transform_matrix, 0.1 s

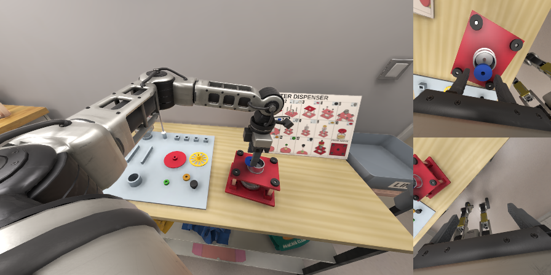R 365 -172 330, 0 0 -100, 0 -100 0, 110. L 476 141 165, 0 0 -100, -84 -54 0, 55. Base. Head 39 39. Camera 107 54 529, 60 49 -63, 63 -78 0
right matrix: 1.000 0.000 0.000 0.365 0.000 -1.000 0.001 -0.172 0.000 -0.001 -1.000 0.330; gripper: 0.110
left matrix: 0.544 -0.839 0.000 0.476 -0.839 -0.544 -0.001 0.141 0.001 0.001 -1.000 0.165; gripper: 0.055
base: 0.000 0.000 0.000
head: 0.678 0.682

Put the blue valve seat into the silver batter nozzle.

left matrix: 0.544 -0.839 0.000 0.475 -0.839 -0.544 -0.001 0.140 0.001 0.001 -1.000 0.160
